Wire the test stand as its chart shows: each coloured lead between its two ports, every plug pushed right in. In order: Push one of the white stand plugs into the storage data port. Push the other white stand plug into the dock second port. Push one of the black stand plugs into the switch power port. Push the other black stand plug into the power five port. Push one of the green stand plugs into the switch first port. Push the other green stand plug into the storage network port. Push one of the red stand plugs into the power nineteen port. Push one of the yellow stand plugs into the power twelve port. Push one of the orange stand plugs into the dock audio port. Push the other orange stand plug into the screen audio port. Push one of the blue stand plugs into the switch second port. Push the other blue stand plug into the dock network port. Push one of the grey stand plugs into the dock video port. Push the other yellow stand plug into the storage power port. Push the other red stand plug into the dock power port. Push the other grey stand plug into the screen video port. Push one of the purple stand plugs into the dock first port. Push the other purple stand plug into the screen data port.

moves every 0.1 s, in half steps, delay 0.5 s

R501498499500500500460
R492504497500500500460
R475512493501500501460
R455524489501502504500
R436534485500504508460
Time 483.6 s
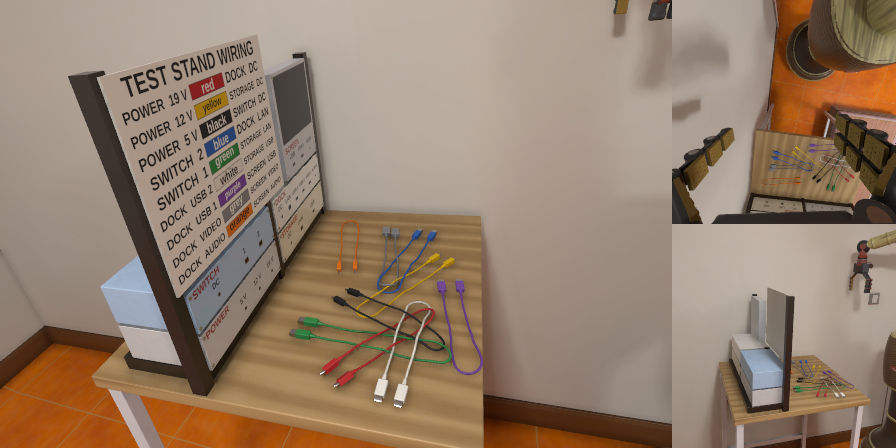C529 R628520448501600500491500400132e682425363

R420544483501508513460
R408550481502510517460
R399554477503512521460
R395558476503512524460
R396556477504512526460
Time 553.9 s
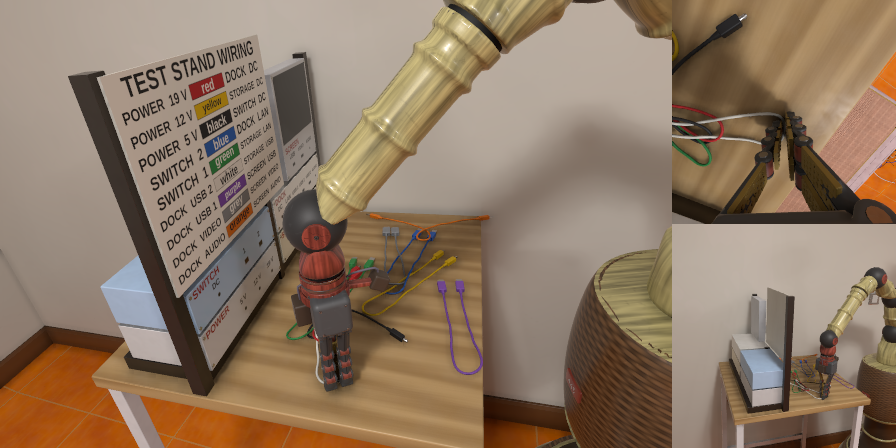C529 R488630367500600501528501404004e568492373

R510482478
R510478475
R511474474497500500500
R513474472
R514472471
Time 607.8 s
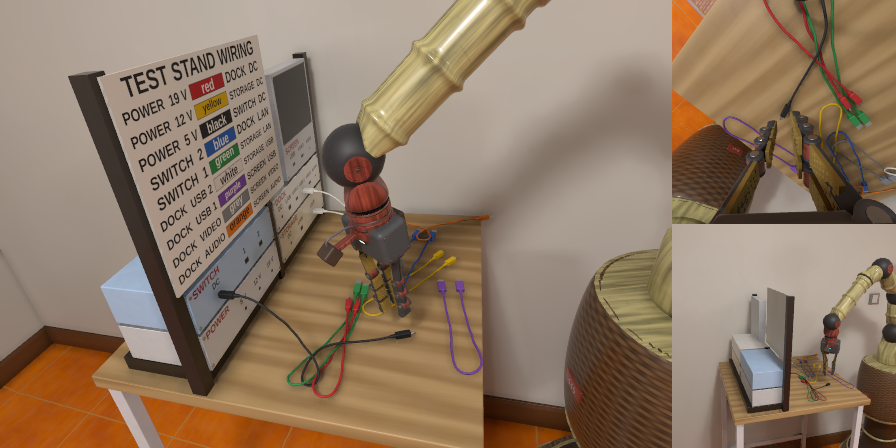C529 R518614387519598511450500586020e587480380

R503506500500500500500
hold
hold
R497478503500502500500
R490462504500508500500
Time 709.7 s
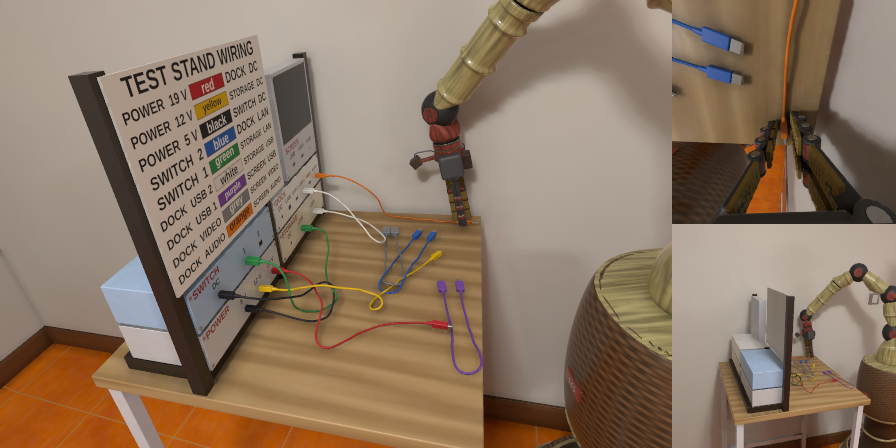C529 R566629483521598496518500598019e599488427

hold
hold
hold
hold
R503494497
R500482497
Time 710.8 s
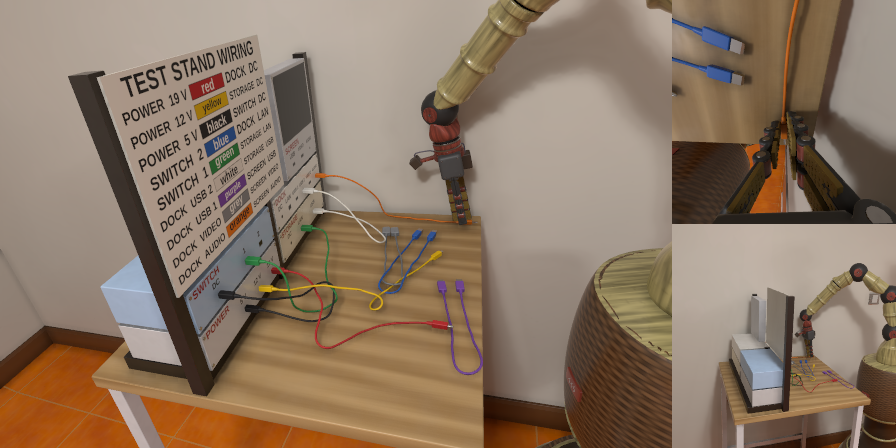C529 R566628483521598496518500598009e599487426

R479412500500438500500
R477418502500436500500
R473424503499436499500
R469432504499436499500
R464438505500436500500
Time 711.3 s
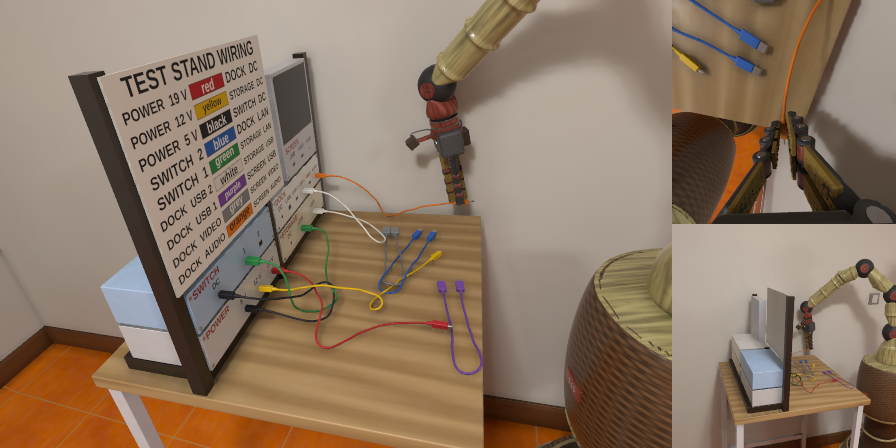C529 R563610483520598503488500599009e604480417

R461442505500436500500
R460446506500436500500
R457450506499436501500
R456454507499436501500
R454452509501436501500
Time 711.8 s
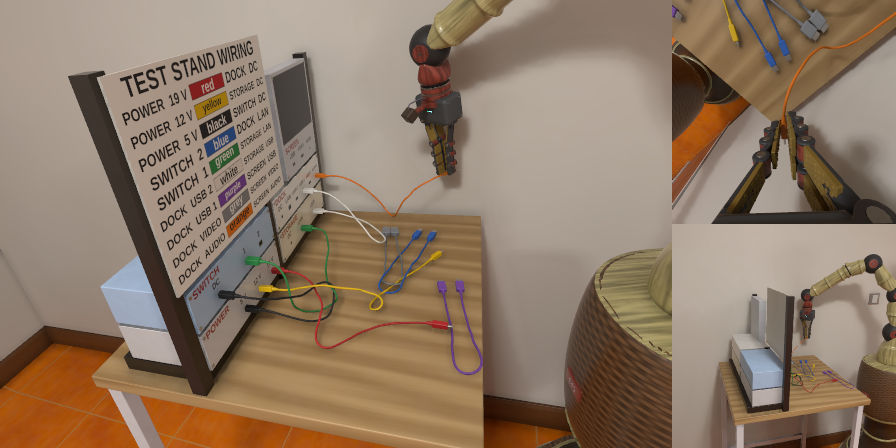C529 R555592485516598513435501576009e607474409

R456454507501436501500
R456452507500436500500
R457454509499436501500
R453458510499436501500
R448462511501436501500
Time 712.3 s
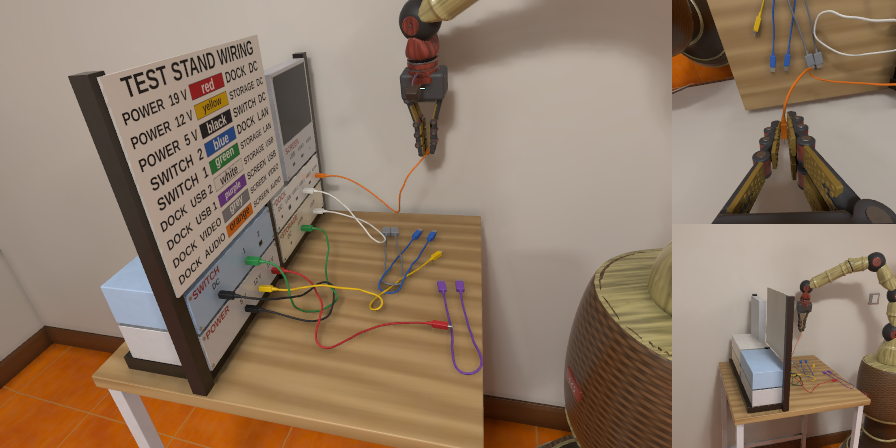C529 R545580487508598518406501534009e608472406

R444470510501436501500
R439480509501436501500
R434492510499436501500
R430506512500436500500
R428514513501436501500
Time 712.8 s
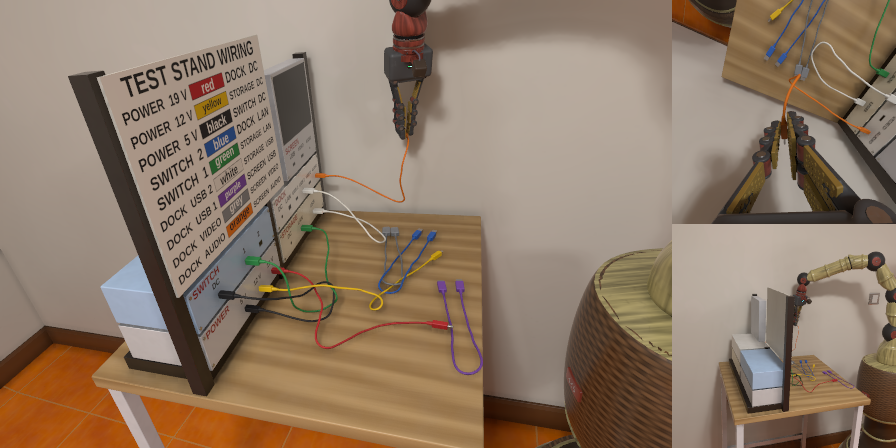C529 R531569490495598519404501471009e606472407

R426518513501438501500
R424520511500440503500
R427522511500448503500
R431522513500458503500
R440518511501474501500
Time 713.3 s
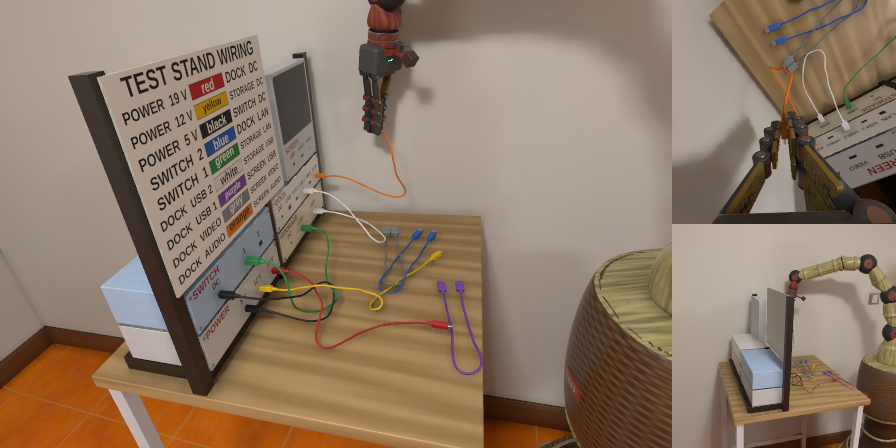C529 R515568494487598513431501427009e599475413

R449514508
R463508506
R477504504
R491502502
R497498500
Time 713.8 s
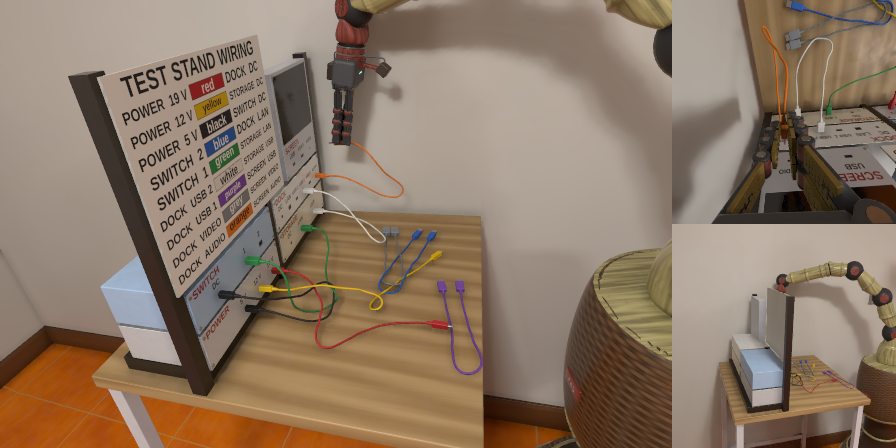C529 R495574498483598505471500404009e586485424

hold
hold
R503496497
hold
R499494499
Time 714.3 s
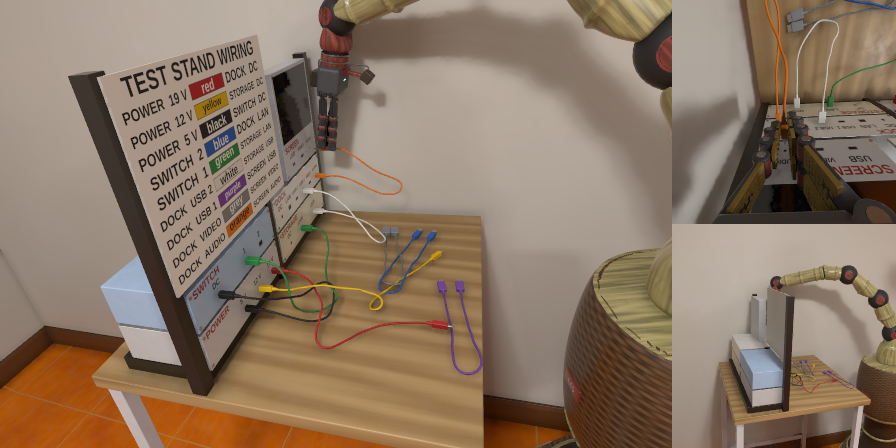C529 R488577500482598505472500404009e579491428

R494494500499498501500
R493494501
R493494501
R494494500501500501500
R494494500
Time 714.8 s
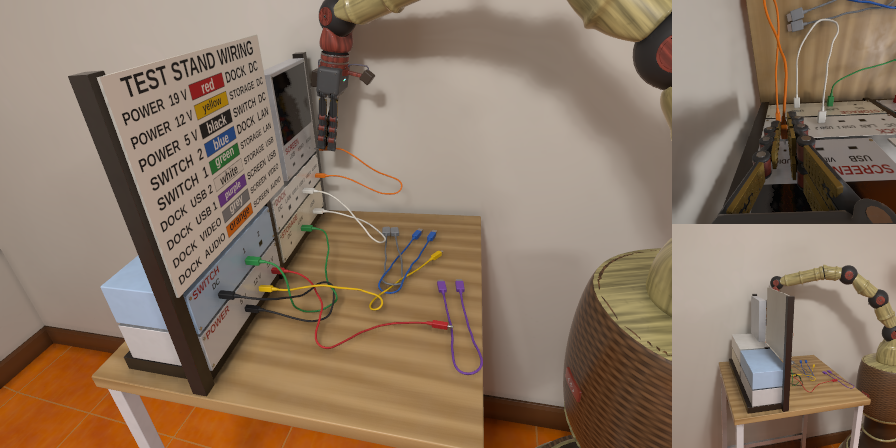C529 R487577500482598506472500404009e579492428

R494496500
R494496500
R494498500
R492496500
R489496499
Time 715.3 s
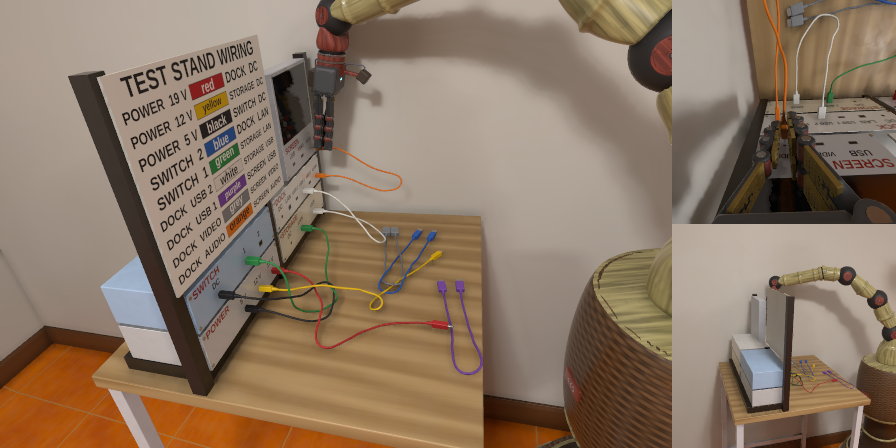C529 R485577500481598505473500404009e578493429

R487494501
R487494501
R487494501
R484494501
R483494502
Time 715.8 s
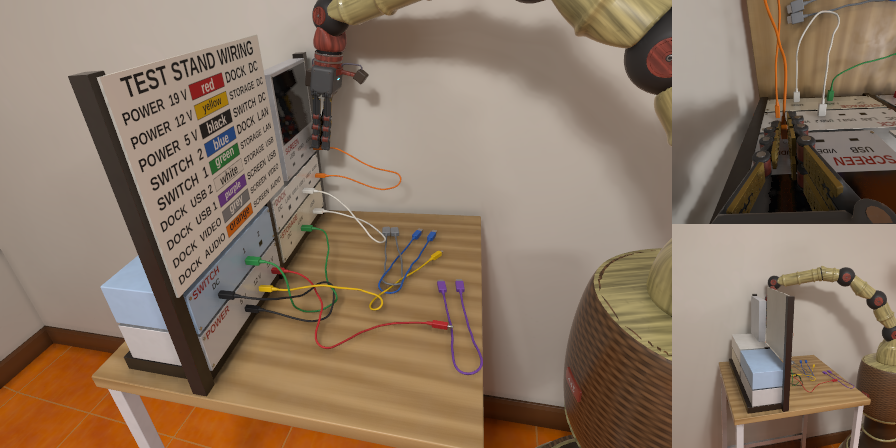C529 R483577501482598505473500404009e576495430

R483494502
R487494501
R484494501
R480492502
R479492503
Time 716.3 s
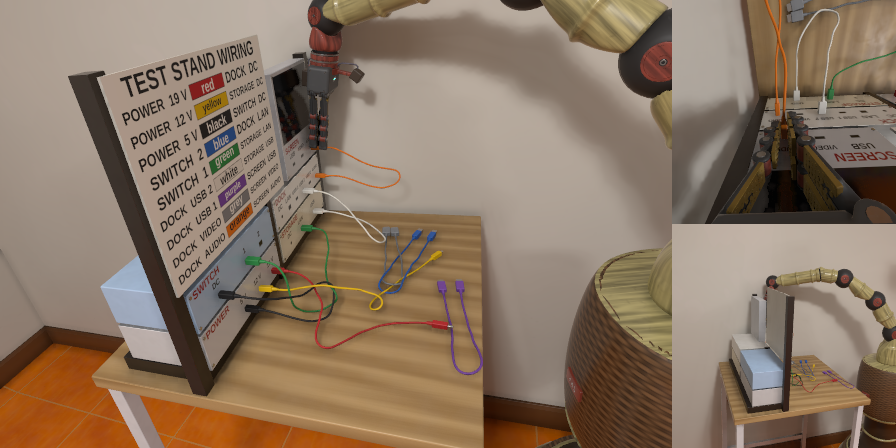C529 R482576501483598504473500404009e573497431

R479492503
R476492503
R499498499500500500500
hold
hold
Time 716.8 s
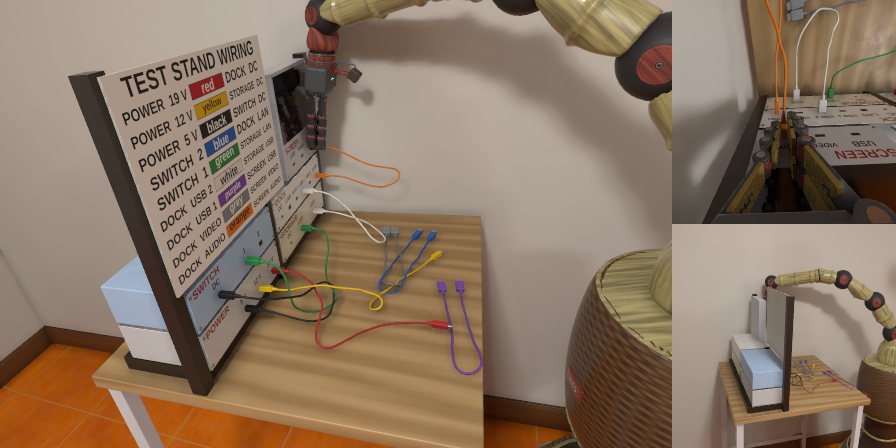C529 R481576502484599504473499404009e572499432

hold
hold
hold
R500496497
hold
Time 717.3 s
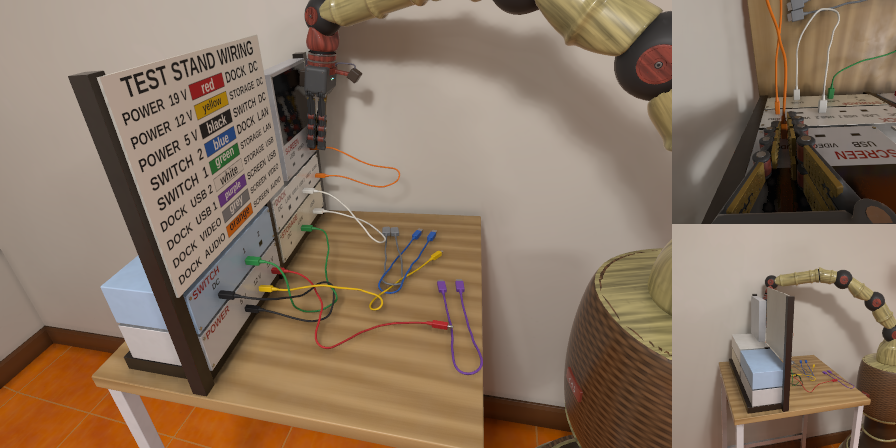C529 R481576502484599504473500404009e572498432

hold
hold
R500496497500500500510
hold
hold
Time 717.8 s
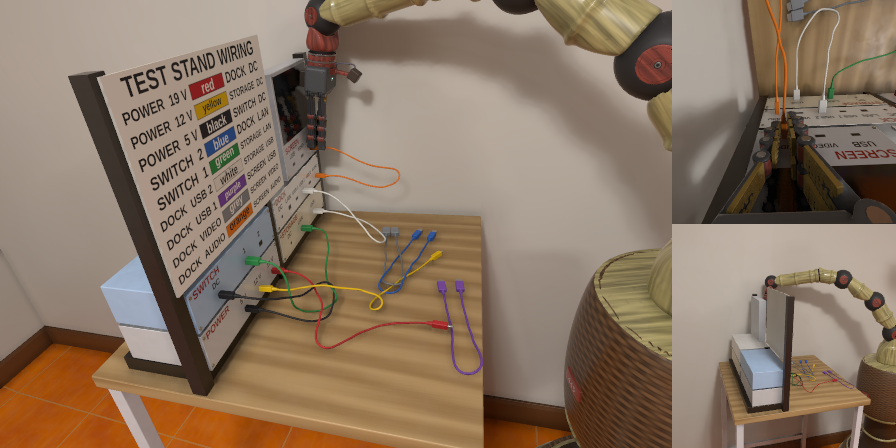C529 R481577502483599504473500404009e573497432

hold
hold
hold
R507488493
R516472491500504500500
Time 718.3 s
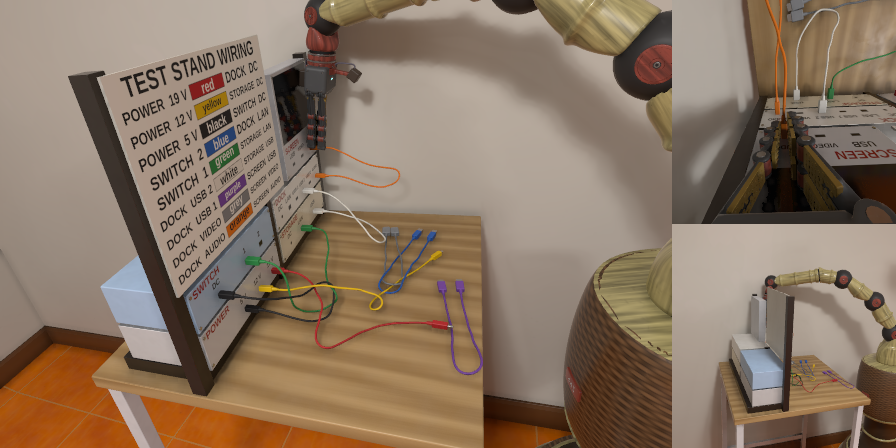C529 R481576502484599504473500404011e573498432

R539464481500514500500
R566468468501528501500
R588490454501546501503
R598516445501564501500
R598542442500574500500
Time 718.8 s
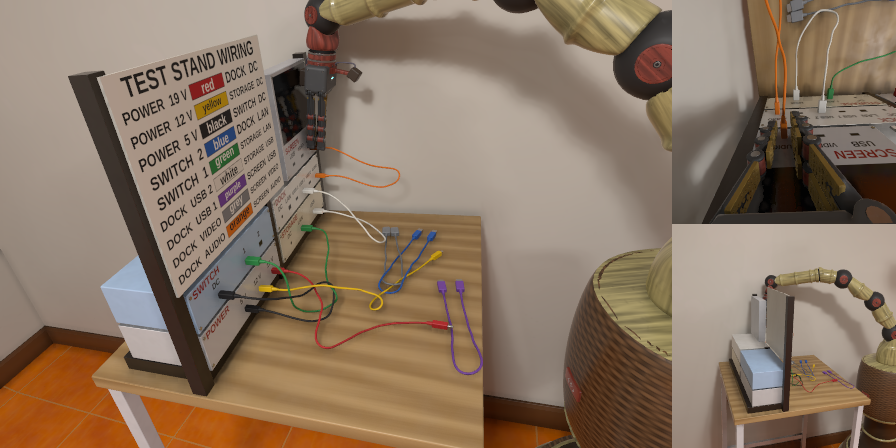C529 R482576501484599504473499404019e573497431

R591558446500580500500
R582566451500582500500
R578572455501582499500
R576572456501582499500
R575574455501582499500
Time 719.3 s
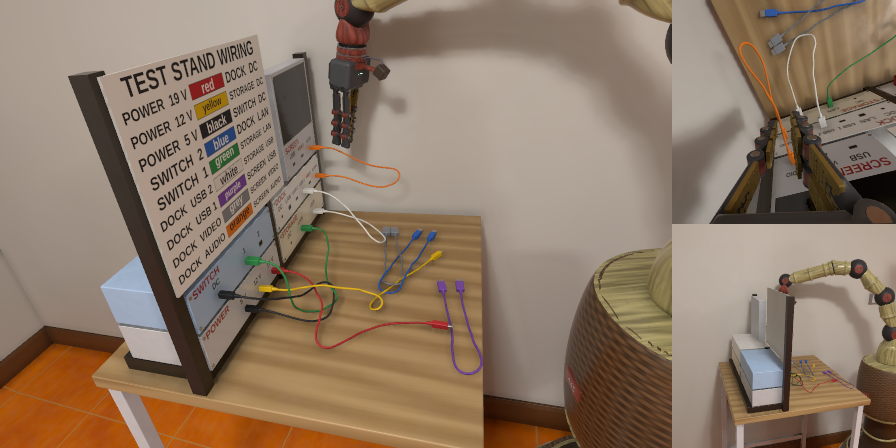C529 R501574491485598511439500421019e588483420

R575574455501580499500
R578576455501578499500
R575574457501570499500
R567568461501558499500
R553562469500542500500
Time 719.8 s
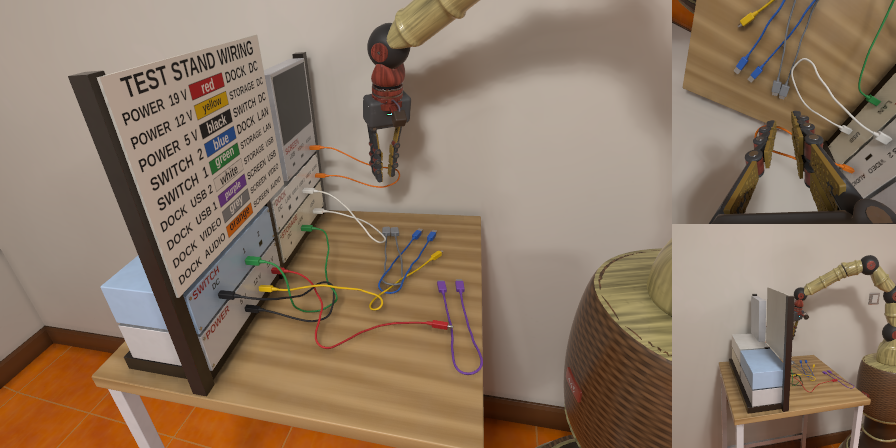C529 R523595478498598521401500489022e598477408

R537558478499526499500
R523550487499514499500
R512538492
R504522496
R503508497
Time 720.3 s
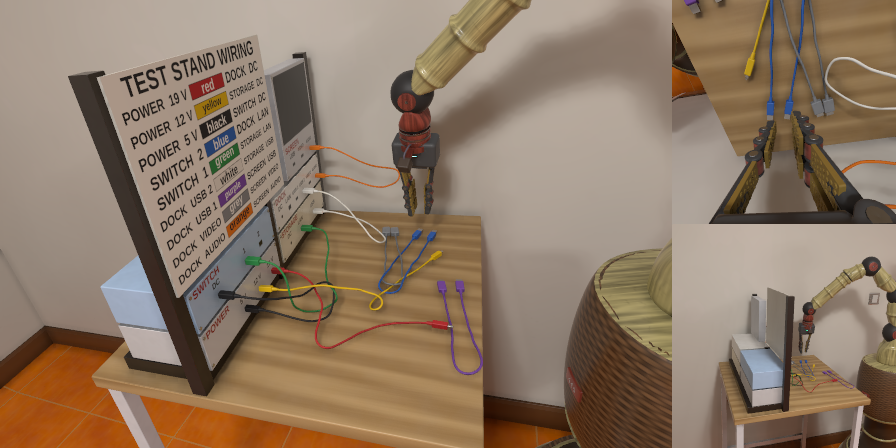C529 R541614468510597520410500544022e599479407

hold
hold
hold
R501498499
R500502497501500501500
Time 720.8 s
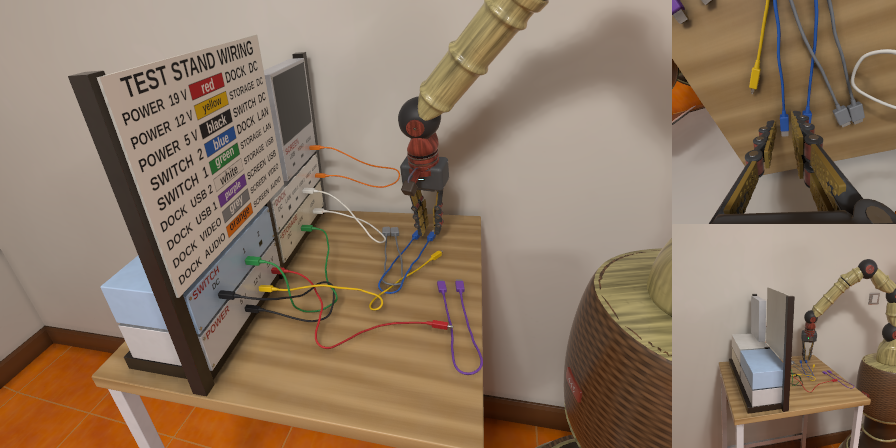C529 R544624466512598519413501550022e596482409

R500508497
R500510497503500500500
R501508499
R501508499
R501506499
R501506499
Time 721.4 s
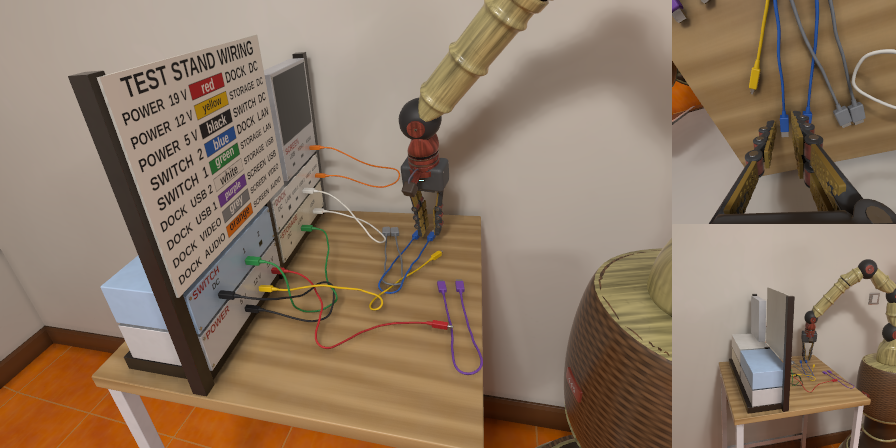C529 R543624466511598519413500549022e595483409

R501504499
R503502497
R501502499
R501502499
R501496499
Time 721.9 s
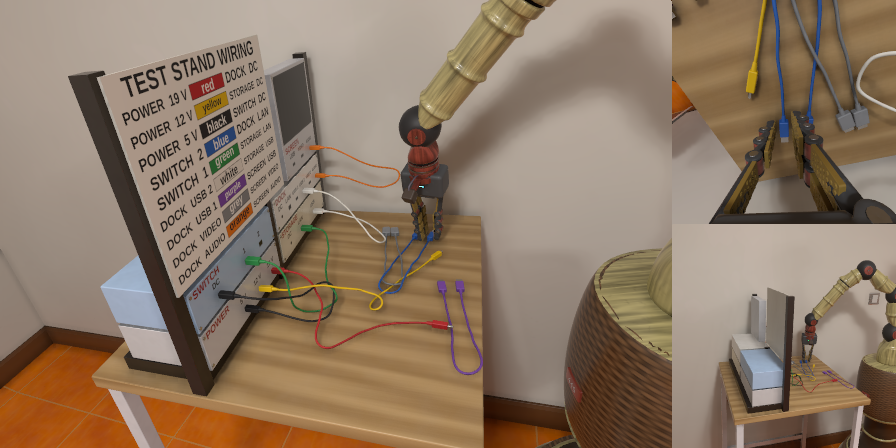C529 R543627466511597520413500549022e594484410

R503496497
hold
hold
hold
hold
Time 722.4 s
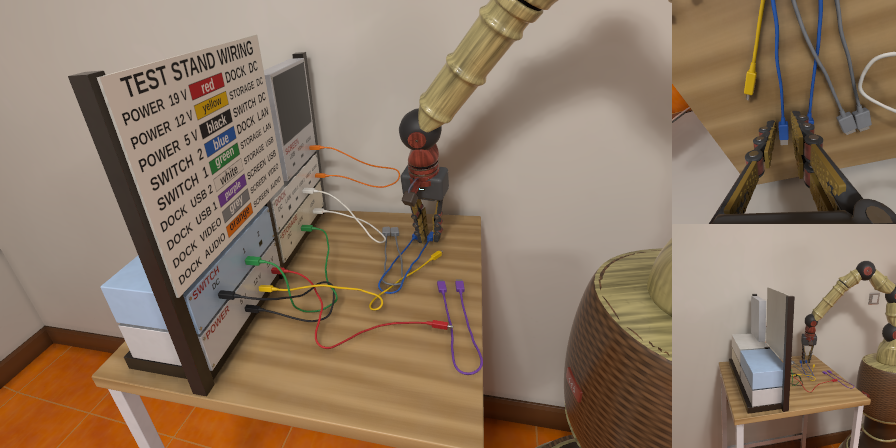C529 R543629466511597520413500549022e593485410

R501496499500500500478
hold
hold
hold
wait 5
R502486496
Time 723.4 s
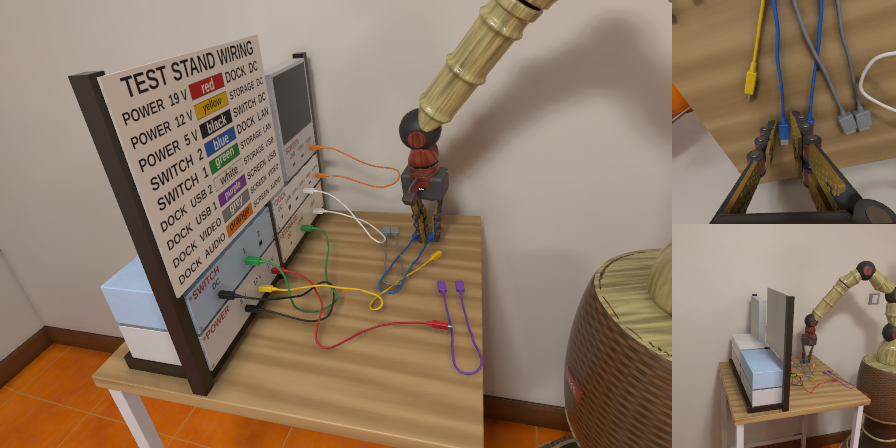C529 R543628466511597520413500549014e594484410

R500470494
R493450490500494500500
R487432482500482500500
R475418469500468500500
R461408457500454500500
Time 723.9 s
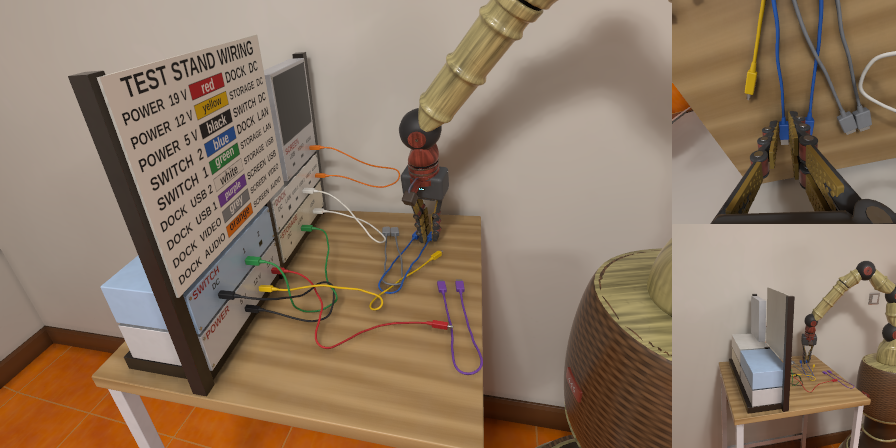C529 R543628466511597520413500549013e594484410

R449414443500444500500
R436424437500438500500
R430438434499436499500
R427446434499434499500
R429452435499434501500
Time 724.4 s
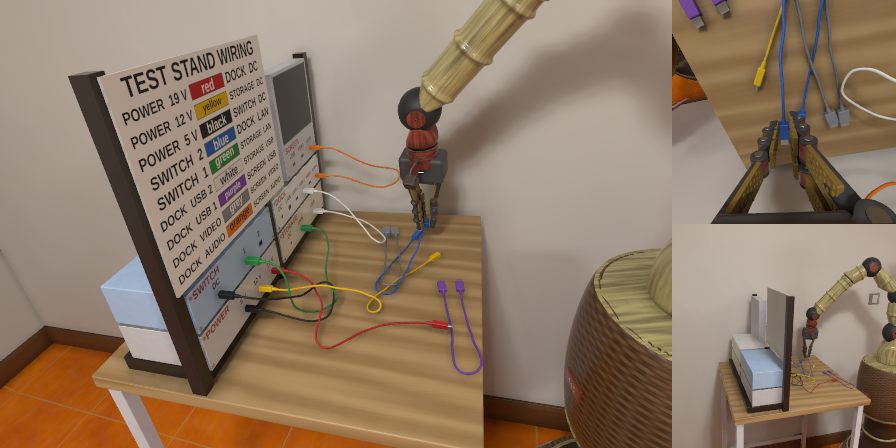C529 R539613462507597522406499535013e602477401

R430452437499434501500
R427456439499434501500
R421464442499432501500
R410480447499432501500
R401494452499434501500
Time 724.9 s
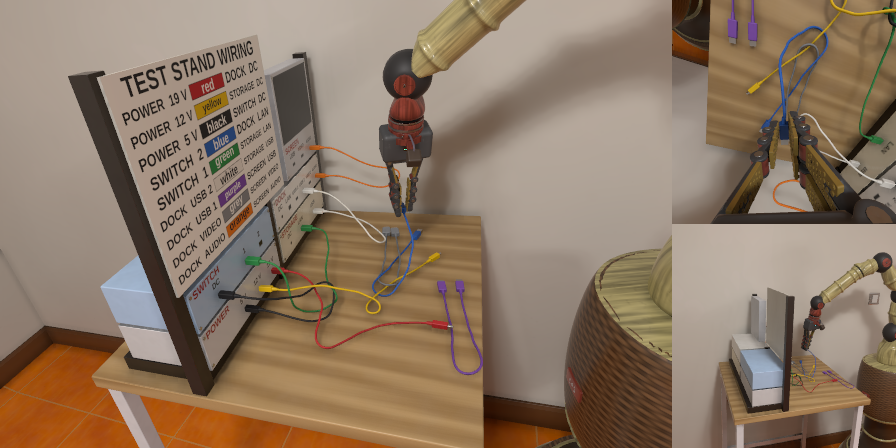C529 R522596446496597523402501479013e606472392

R398508457499436501500
R396514462500440503500
R401518467500450503500
R411520472500460503500
R425522482500472503500
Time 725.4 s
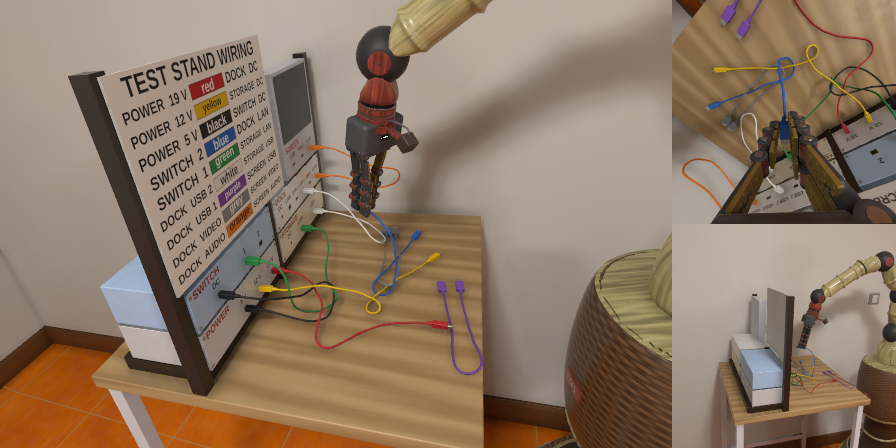C529 R501588431483597516431500428013e599473391

R438520488500486503500
R455518495
R469512498
R483506499
R494502500
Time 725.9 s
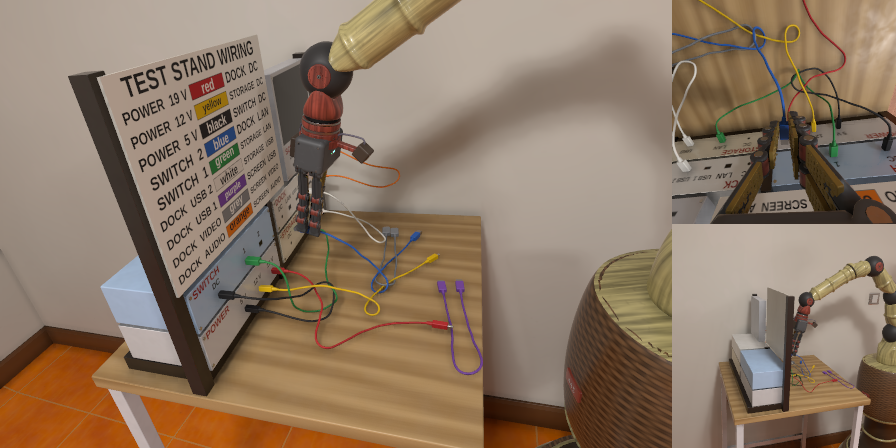C529 R476592422479597508469500405013e581481393

hold
hold
hold
hold
R501496501
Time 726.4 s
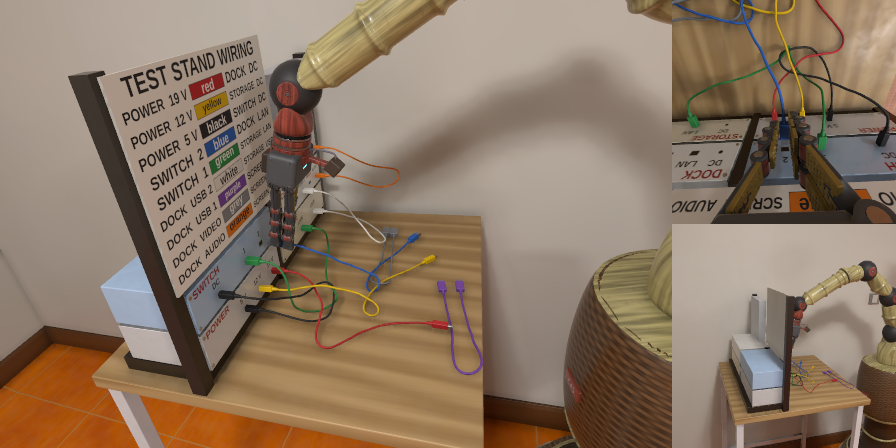C529 R466596421478597507472500404013e575485394

R503496503
hold
hold
hold
hold
hold
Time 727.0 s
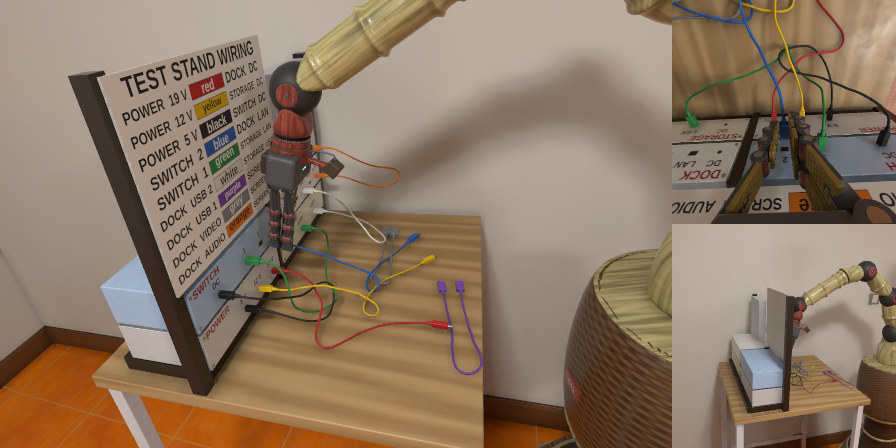C529 R466596421477597507472500404013e575485394

R499498501
R494498503500498500500
R491500502
R491500502500498497500
R491500502
R493496504500498500500
R494496503
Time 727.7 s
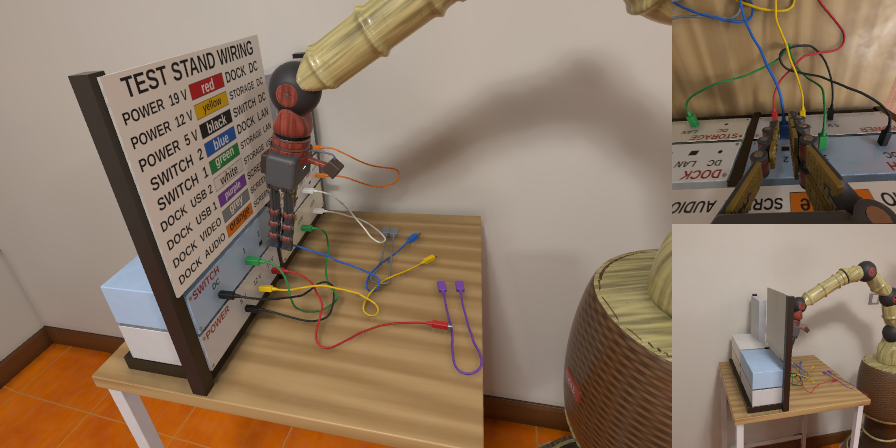C529 R465596422477597507473500404013e574485394

R494494503
R494496503
R491496502
R491496502
R490496504
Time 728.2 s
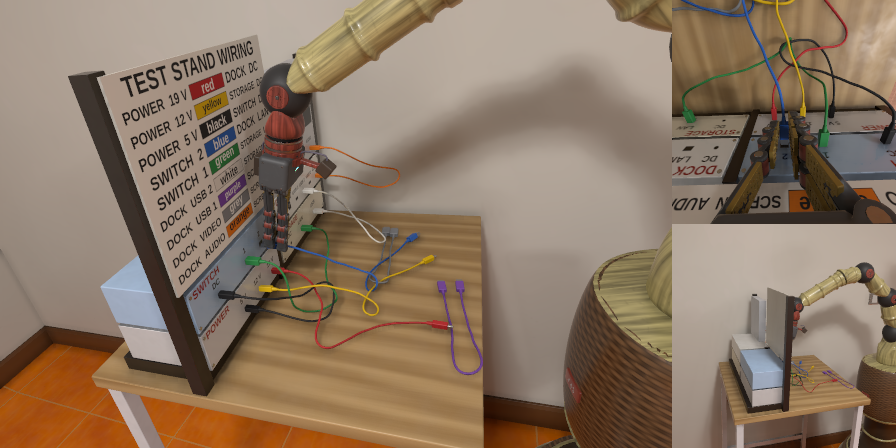C529 R463597422478597506474501403013e572487395

R487496504
R487496504
R486496505
R486496505
R486496505
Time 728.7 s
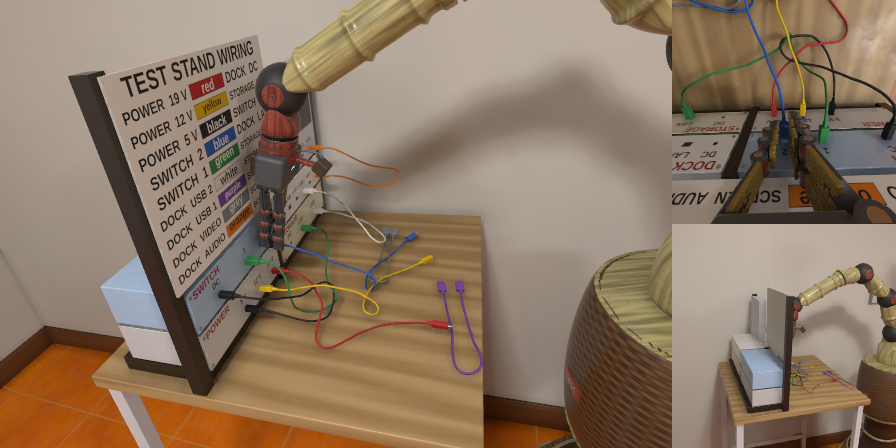C529 R461597423479598506474501403013e570488395

R489494502
R486494505
R483494505
R481494506
R478494506
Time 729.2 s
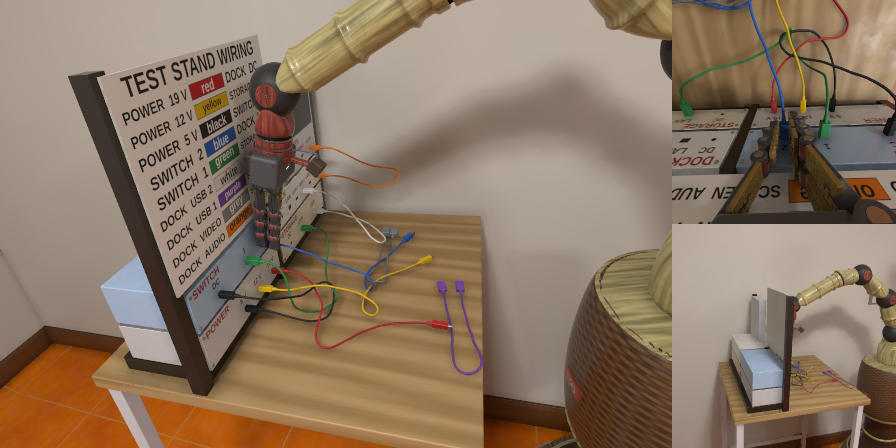C529 R459597423480598506474501403013e568490396

R476494506
R474494507
R500498503500500500500
hold
hold
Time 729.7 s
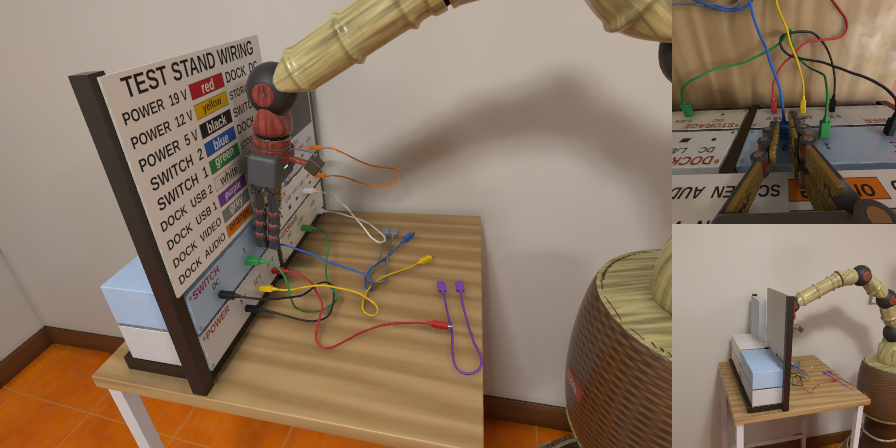C529 R459597423481598506474501404013e566491396

hold
hold
R499498501
hold
R501498501
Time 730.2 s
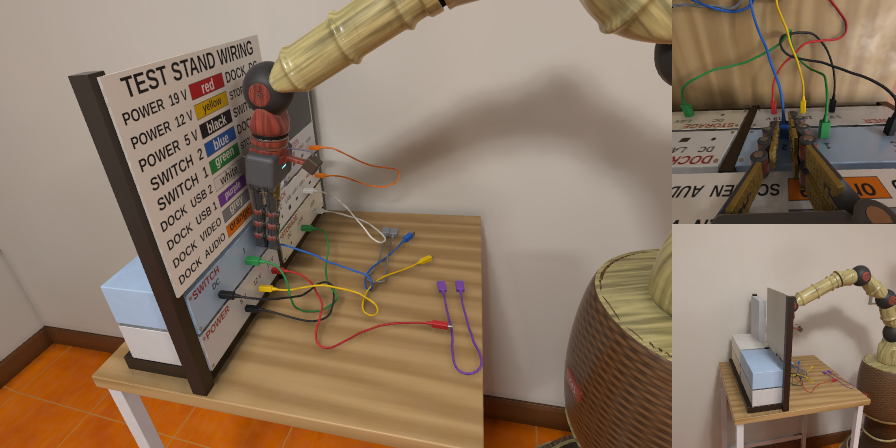C529 R459597423483598506474501403013e566491396

hold
hold
R503496500
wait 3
R503496500500500500510
hold
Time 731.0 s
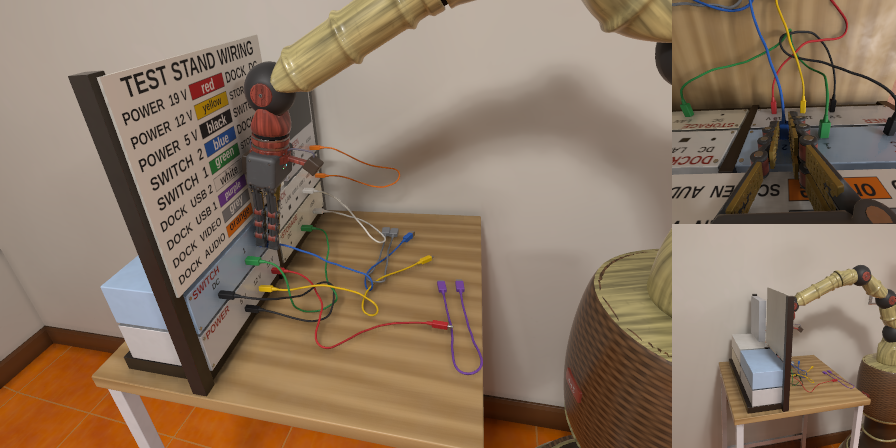C529 R459597423482598506474501403013e567490396

hold
hold
hold
hold
R506492500
R517478501500496500500
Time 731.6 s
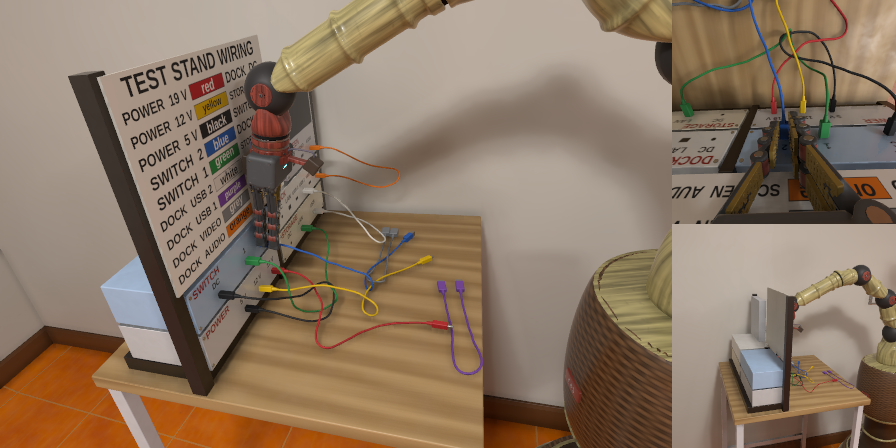C529 R459597423482598506474501403014e567490396

R531468507500488500500
R554470524500472497500
R573486542500454494489
R580504557499436493500
R581516564499426490500
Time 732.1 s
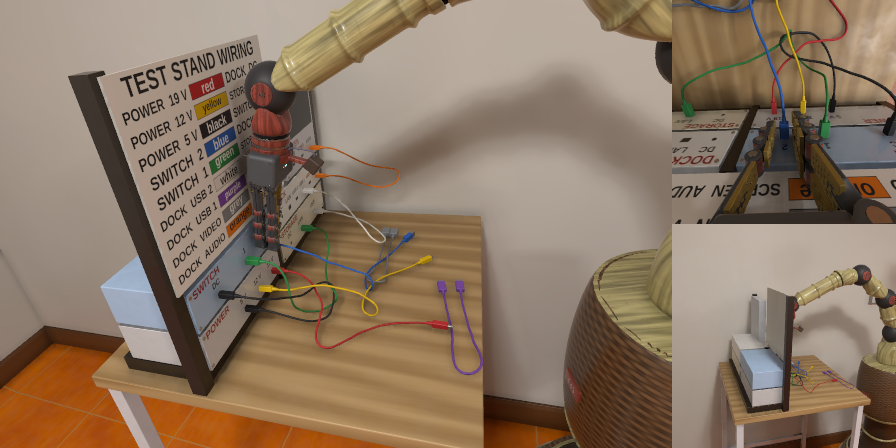C529 R459596423482598506474501403023e567490396

R579522564503420489500
R577520560505418490500
R578518557508418491500
R579518558508420491500
R583520560509420492500
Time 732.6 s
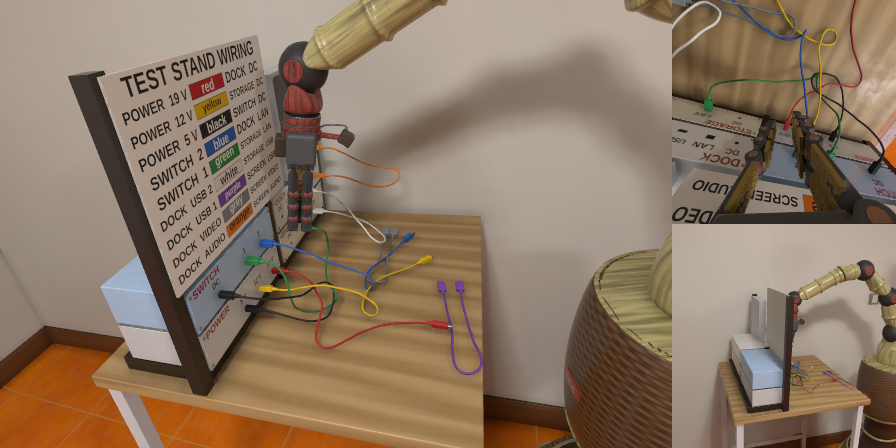C529 R475593432485599499512501401020e577484399

R588522563510422493500
R592522568510432496500
R592524568507450496500
R586528563504474496500
R571534552503490497500
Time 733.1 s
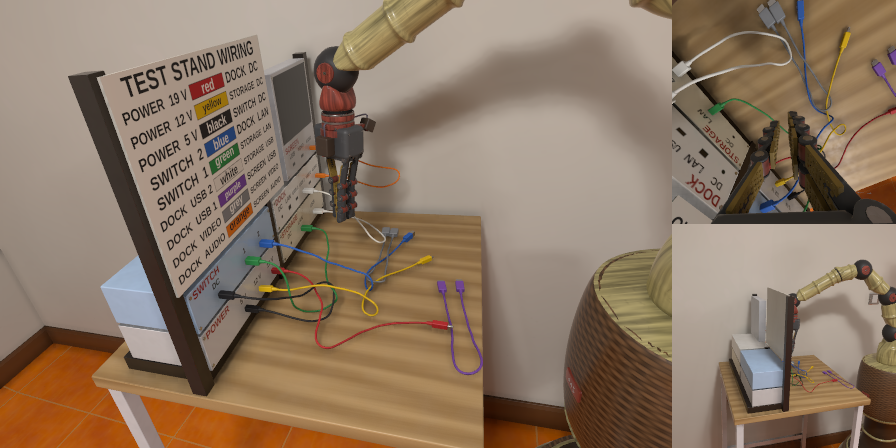C529 R498600450496600496580500439012e583483408

R549542534
R530546519
R512540508
R506528500
R503512497
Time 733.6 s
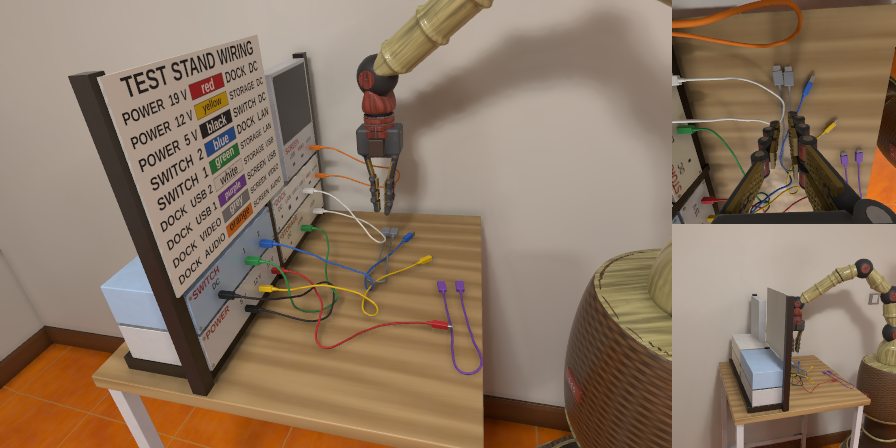C529 R518606465499600499596500473012e590482412

hold
R501496499
hold
hold
hold
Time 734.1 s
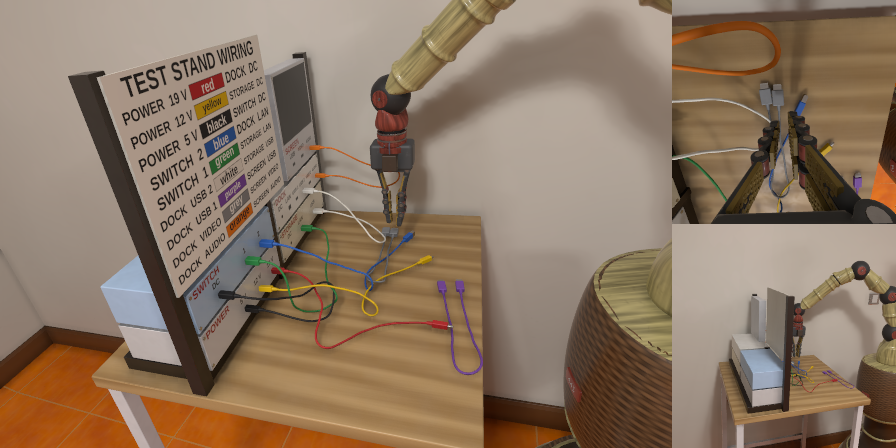C529 R523616469500600499596500473012e590485416

R502496496
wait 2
R500496497
hold
R501496499501500501497
R501502499
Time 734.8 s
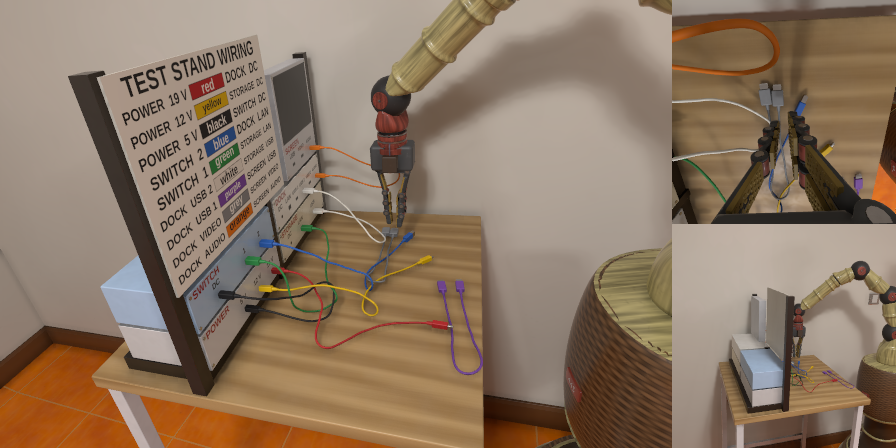C529 R523617469500600500596500473012e590485416

R497512497
R496518496
R495520497
R496518498500502500500
R497518497
R497516497
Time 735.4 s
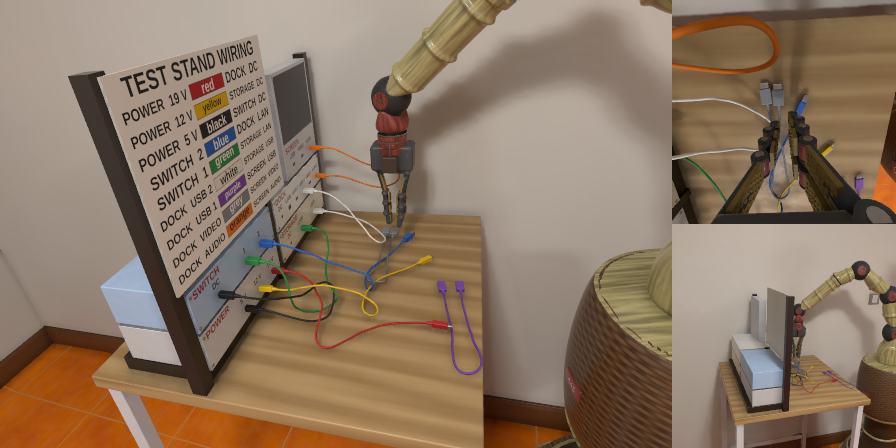C529 R523617469499600500596501473010e589485416

R496516496
R497510497
hold
hold
hold
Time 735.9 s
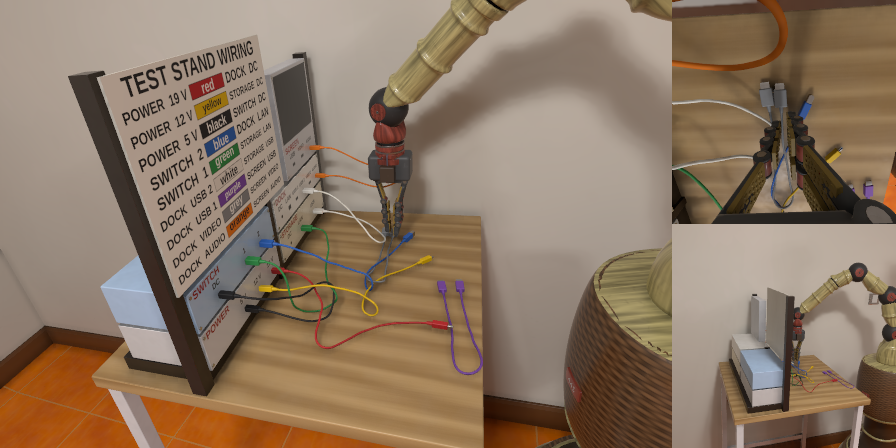C529 R522623469500600500596500472008e587487418

hold
R501498499
R501500499
R501504499
R501504499
